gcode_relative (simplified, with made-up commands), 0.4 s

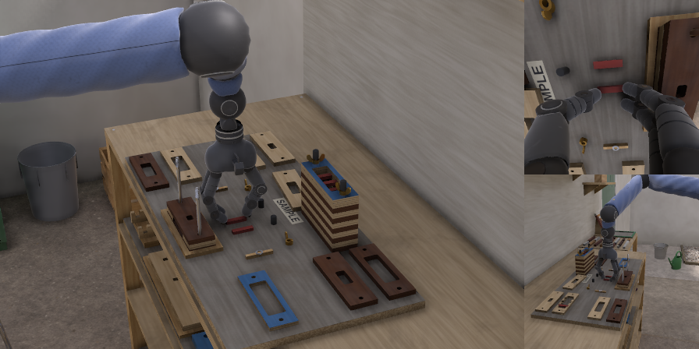R 715 -117 46, 1 0 -100, -99 15 -1, 34, tips 0 -29 176, 15 28 178, -15 27 178. Base. Camera 200 -1721 1025, 30 83 -47, 93 -36 -3

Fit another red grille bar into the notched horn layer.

G91 G1 X0.0 Y0.0 Z0.0 A0.0 B0.0 C0.0 S26.1
M100 (thumb) 0.0 4.0 0.1
M100 (index) 0.0 -5.3 0.1
M100 (middle) 0.0 -5.8 0.3
